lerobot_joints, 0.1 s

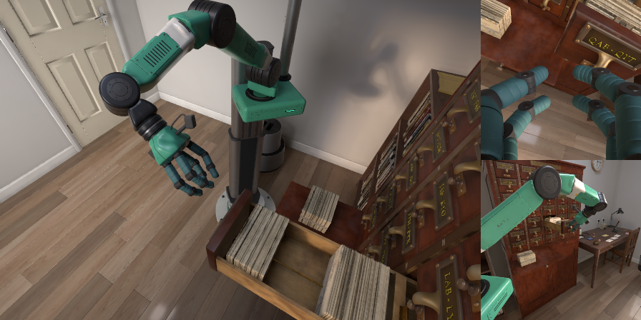R joints 50 47 62 49 82 -44, 580 -328 1216, 52 55 -65, 85 -42 33, 25, tips 18 -20 146, 18 20 147, -18 20 147, -18 -20 147. Torso joints 920. Camera 913 -352 1637, -66 21 -73, 27 96 3
{"j1.pos": 50.1, "j2.pos": 47.1, "j3.pos": 62.5, "j4.pos": 49.4, "j5.pos": 81.8, "j6.pos": -44.5, "grip.pos": 19, "thumb_x.pos": 18.4, "thumb_y.pos": -20.2, "thumb_z.pos": 146.4, "index_x.pos": 18.4, "index_y.pos": 20.3, "index_z.pos": 146.8, "middle_x.pos": -18.4, "middle_y.pos": 20.3, "middle_z.pos": 146.8, "ring_x.pos": -18.4, "ring_y.pos": -20.2, "ring_z.pos": 146.8, "t1.pos": 919.6}

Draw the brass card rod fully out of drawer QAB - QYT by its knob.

{"j1.pos": 51.8, "j2.pos": 48.1, "j3.pos": 65.6, "j4.pos": 56.0, "j5.pos": 75.5, "j6.pos": -45.0, "grip.pos": 20, "thumb_x.pos": 18.4, "thumb_y.pos": -20.3, "thumb_z.pos": 146.4, "index_x.pos": 18.4, "index_y.pos": 20.6, "index_z.pos": 146.9, "middle_x.pos": -18.4, "middle_y.pos": 20.6, "middle_z.pos": 146.9, "ring_x.pos": -18.4, "ring_y.pos": -20.6, "ring_z.pos": 146.9, "t1.pos": 919.6}
